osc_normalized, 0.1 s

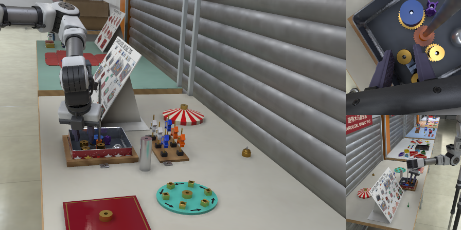R 598 -70 51, 15 43 -89, 95 -33 0, 31. Base. Camera 496 -1214 509, 29 90 -31, 96 -28 7

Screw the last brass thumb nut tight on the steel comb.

[-0.002, 0.000, 0.000, 0.002, -0.001, 0.258, 0.44, 0.000, 0.000, 0.000]
